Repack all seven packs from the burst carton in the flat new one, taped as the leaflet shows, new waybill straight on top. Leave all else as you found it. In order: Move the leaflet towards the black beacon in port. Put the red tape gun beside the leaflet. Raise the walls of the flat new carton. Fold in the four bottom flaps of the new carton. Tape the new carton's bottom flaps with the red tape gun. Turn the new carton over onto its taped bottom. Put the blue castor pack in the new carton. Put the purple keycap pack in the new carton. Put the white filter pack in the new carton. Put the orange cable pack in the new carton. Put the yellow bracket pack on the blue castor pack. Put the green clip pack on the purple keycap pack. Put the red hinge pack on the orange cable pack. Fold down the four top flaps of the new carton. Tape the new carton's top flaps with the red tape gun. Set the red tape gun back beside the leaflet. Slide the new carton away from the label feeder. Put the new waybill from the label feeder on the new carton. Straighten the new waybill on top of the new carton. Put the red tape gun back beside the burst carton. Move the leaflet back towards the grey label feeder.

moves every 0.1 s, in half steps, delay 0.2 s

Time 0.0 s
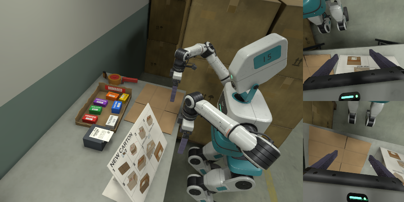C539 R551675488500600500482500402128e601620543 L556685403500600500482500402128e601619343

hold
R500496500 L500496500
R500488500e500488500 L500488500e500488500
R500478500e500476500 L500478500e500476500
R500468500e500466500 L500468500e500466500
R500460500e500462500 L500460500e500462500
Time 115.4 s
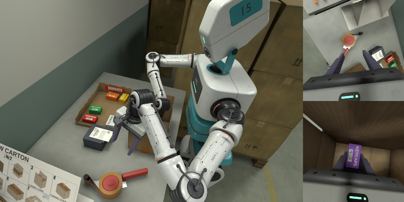C539 R506719439465593508522500598049e515632503 L486662371476597501417479553075e538627313

R500506500
hold
R500500500
hold
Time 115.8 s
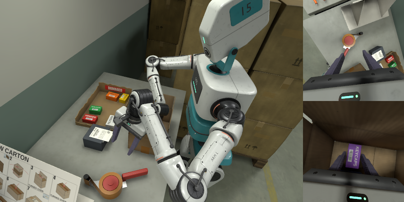C539 R506724439465593508521500598061e515633502 L486662371476597501417479553075e538627313

hold
R506442502
R512386502
R516366503
R517366506500502500540
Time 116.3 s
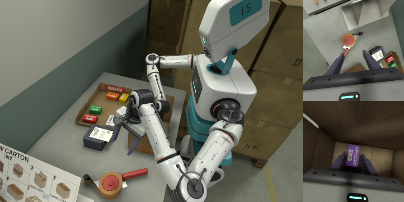C539 R507716439465593507521500598061e515631503 L486662371476597501417479553075e538627313

R513366505499500497540
R509366503500500494540
R503366503499500489540
R492372506498498487500
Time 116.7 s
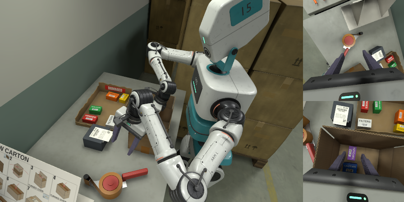C539 R510686440466594506521501598074e515615508 L486662371476597501417479553075e538627313

R463396521498498487500
R432430538498498487500e518474546
R407484548499498485500
R397532553498498487500
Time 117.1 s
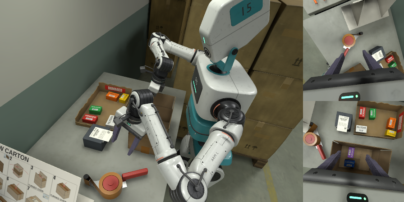C539 R505662443475597505520500598102e517603513 L486662371476597501417479553075e538627313

R396562555498498489500
R401572553498498489500
R407580550498498489500
R412590546498498489500
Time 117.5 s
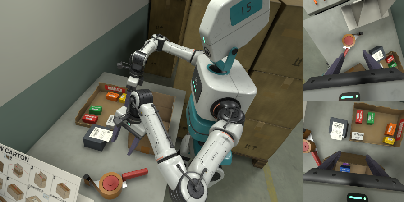C539 R483669454486599503518500598102e519608522 L486662371476597501417479553075e539627313

R422600541498498489500e490544480
R435610535498498489500
R454620524498498493500
R472622514499500496500
